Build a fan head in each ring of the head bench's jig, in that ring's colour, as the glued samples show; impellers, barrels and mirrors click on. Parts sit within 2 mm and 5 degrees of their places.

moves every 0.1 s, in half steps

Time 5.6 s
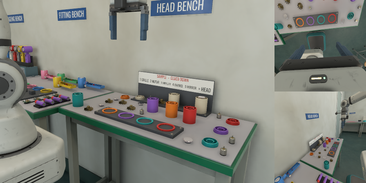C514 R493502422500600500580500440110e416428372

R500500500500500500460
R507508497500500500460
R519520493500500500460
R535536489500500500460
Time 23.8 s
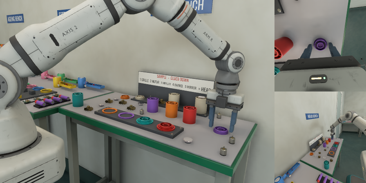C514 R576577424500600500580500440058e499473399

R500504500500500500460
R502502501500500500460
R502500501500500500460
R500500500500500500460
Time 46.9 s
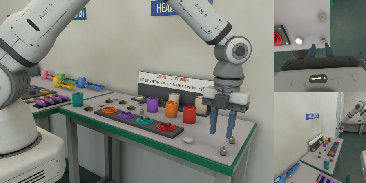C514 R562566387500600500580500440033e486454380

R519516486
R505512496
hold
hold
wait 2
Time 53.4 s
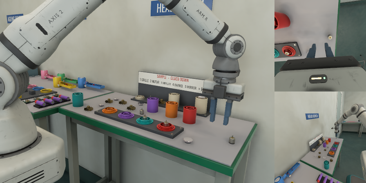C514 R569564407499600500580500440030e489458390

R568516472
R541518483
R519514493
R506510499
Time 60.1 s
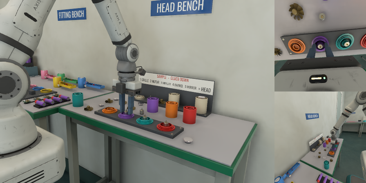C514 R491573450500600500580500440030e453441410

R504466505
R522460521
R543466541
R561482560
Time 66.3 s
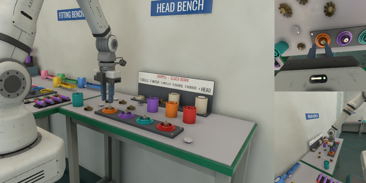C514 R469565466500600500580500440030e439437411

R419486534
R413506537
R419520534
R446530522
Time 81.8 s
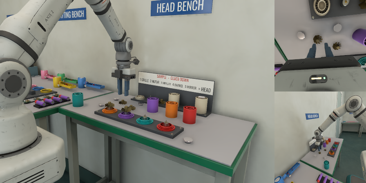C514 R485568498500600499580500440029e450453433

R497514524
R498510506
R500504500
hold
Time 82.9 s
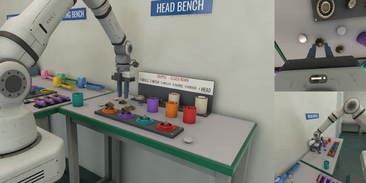C514 R484572501500600500580500440029e451456436

R498524499
R500516500
R500510500500500500471
hold
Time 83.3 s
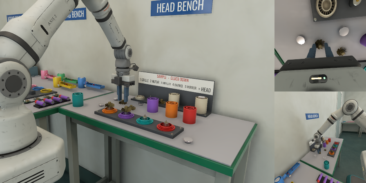C514 R484576501500600500580500440029e451458438

R500502500
R502500501
hold
hold
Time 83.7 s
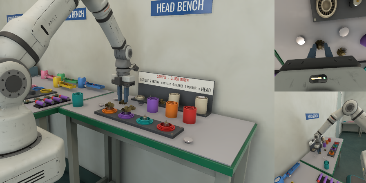C514 R484576501500600500580500440022e452458438

R500498500
R498486499
R502470494
R509452475
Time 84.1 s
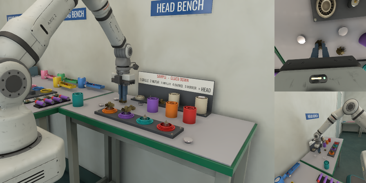C514 R484575501500600500580500440011e451457436

R520442453
R530448427
R536462409
R540476400
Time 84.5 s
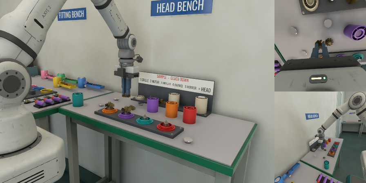C514 R490563487500600501580500440011e451448425

R541482398
R541488398
R542492396
R543494397
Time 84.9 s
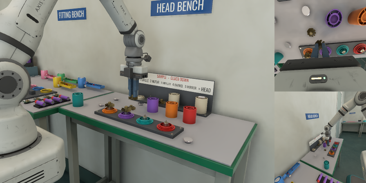C514 R498561465500600501580500440011e452441412

R542496396
R541498398
R540500402
R531506425
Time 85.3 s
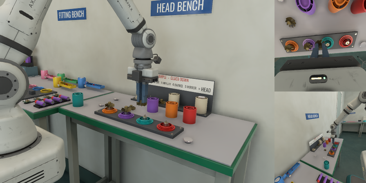C514 R507560444500600501580500440011e454438402

R519512451
R509512478
R503510492
hold
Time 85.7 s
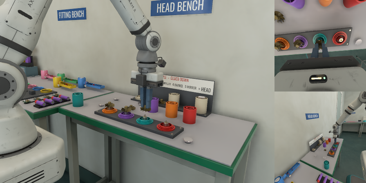C514 R510562437500600500580500440011e456438399

R499502502
hold
hold
hold
R499508502
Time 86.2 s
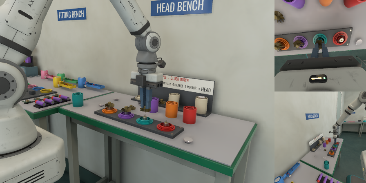C514 R510563437500600500580500440011e456438400

R499516502
R499516502
R498512499
R498510499
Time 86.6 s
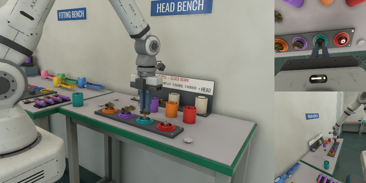C514 R509566437500600500580500440011e457439401

R500512500
R500516500
R500520500
R500518500
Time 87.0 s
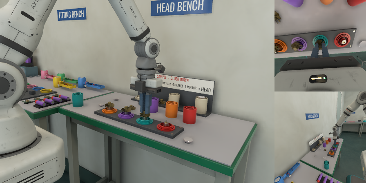C514 R510568437501600500580500440011e459440402

R500526500
R500530500
R500532500
hold
R500528500
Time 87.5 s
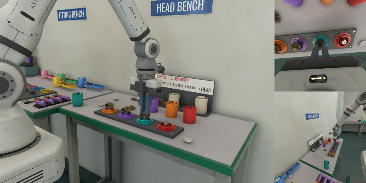C514 R510568437501600500580500440011e459440402

R500520500
R500510500
R500504500
R500500500499500502515
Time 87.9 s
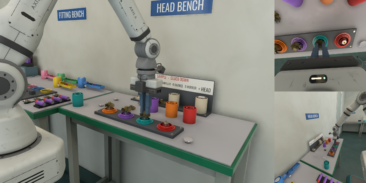C514 R510568437500600500580500440011e459440402

hold
hold
hold
hold
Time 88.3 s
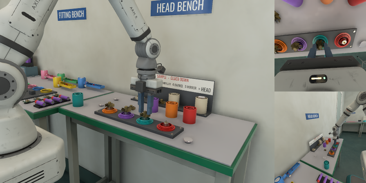C514 R510568437500600500580500440026e459441402

hold
R498484503
R495470511
R487472539
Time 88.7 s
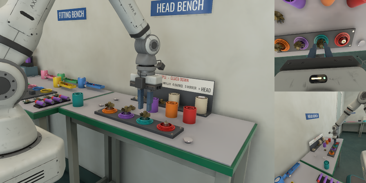C514 R509564439500600500580500440026e457439401

R479484567
R471496588
R468500596
R467504597
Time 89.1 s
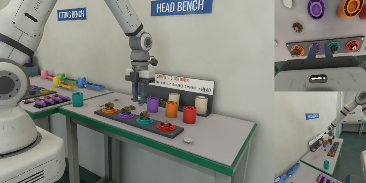C514 R503563458500600499580500440026e455441409

R467508597
R468512596
R470518590
R477522566
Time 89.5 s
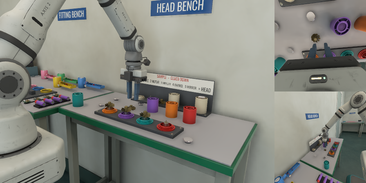C514 R496566477500600499580500440026e454446420

R487524539
R497518517
R498512506
hold
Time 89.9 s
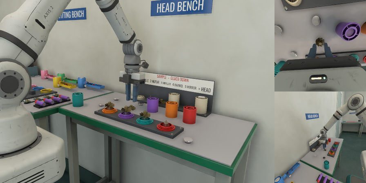C514 R495570481500600500580500440026e455449424

hold
hold
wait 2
R499514497
R498526496
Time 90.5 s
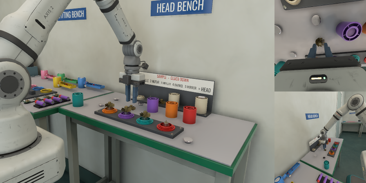C514 R495572480499600500580500440026e455450425

R498528496
R498522499
R500514500
R500510500501500498474
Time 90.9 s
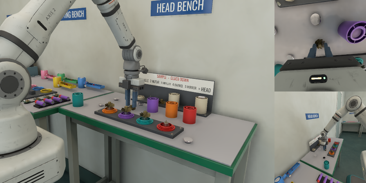C514 R495576480500600500580500440026e457452427

R500504500
R500502500500500500500
R502500501
hold
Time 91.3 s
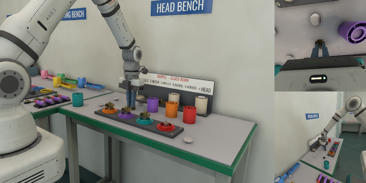C514 R495576480500600500580500440011e457452427

hold
R500498500
R500486500
R502470497
R510448485
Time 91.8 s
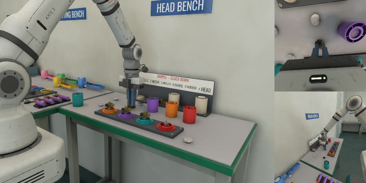C514 R495574480500600500580500440011e456451426

R520434468
R532438442
R544450423
R551468412
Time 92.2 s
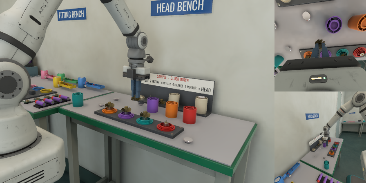C514 R500562471500600500580500440011e454444415

R554480407
R554490407
R554496407
R555500405
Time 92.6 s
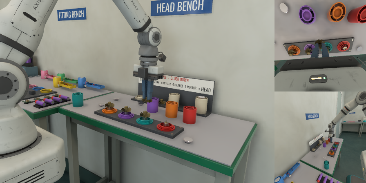C514 R513558449500600500580500440011e457441405

R555504405
R554506407
R552510410
R539514430
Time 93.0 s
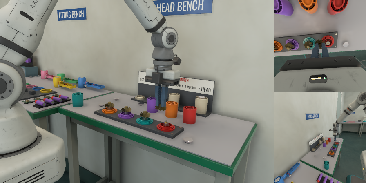C514 R524560430500600500580500440011e462440397

R525516457
R512514481
R504510493
hold
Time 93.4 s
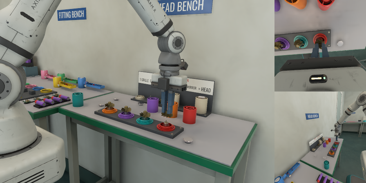C514 R528563424500600500580500440011e465442395

hold
R499500502
hold
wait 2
R498508499
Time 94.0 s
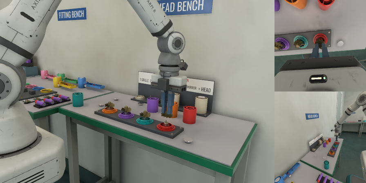C514 R528563424500600500580500440011e465442395

R497514498
R497516498
R498512499
R500512500
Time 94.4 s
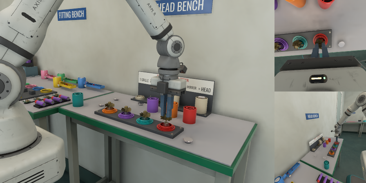C514 R527566423500600500580500440011e467443396

R500512500
R500516500
R500522500
R500520500
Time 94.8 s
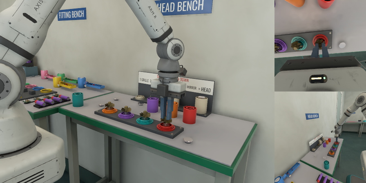C514 R527568423500600500580500440011e468443396

R500526500
R500528500
R500530500
hold
hold
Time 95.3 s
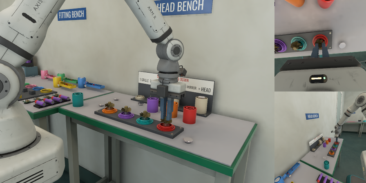C514 R527568423501600500580499440011e468444396

R500520500
R500510500
R500504500
R500500500500500500515
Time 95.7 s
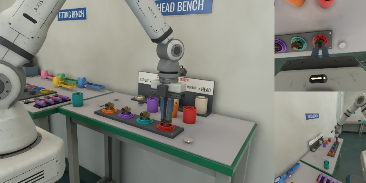C514 R527568423500600500580500440011e468444396

hold
hold
hold
hold
hold
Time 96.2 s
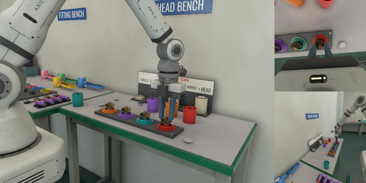C514 R527568423500600500580500440026e468443396

R502482501500500500538
R507468507
R529464525
R551472546
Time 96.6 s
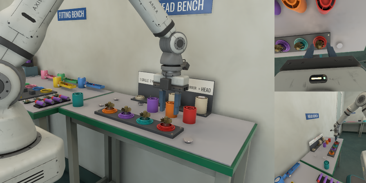C514 R530563425501600500580500440043e467443396

R569478560
R574482566
R576486567
R574492566
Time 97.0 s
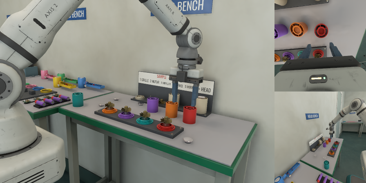C514 R547559440500600500580500440064e475450403

R555500551
R535508531500500500500
R518510513
R507508504
